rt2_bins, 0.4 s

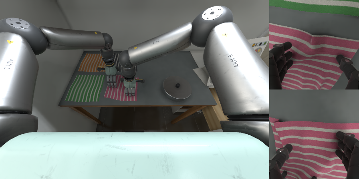R 494 32 808, 18 0 -98, -98 -1 -18, 102, tips 0 -59 145, 23 56 147, 0 61 146, -23 57 146. L 560 165 806, -15 0 -99, 99 0 -15, 99, tips 0 60 145, 23 -57 147, 0 -57 147, -23 -57 147. Base. Head 0 58. Camera 123 1 1376, 53 0 -85, 0 -100 0

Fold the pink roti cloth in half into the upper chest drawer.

0 128 127 135 128 128 128 54 128 128 128 128 128 128 128 126 128 128 128 128 129 128 135 128 128 128 44 128 128 128 128 128 128 128 128 128 128 128 128 128 128 128 128 128
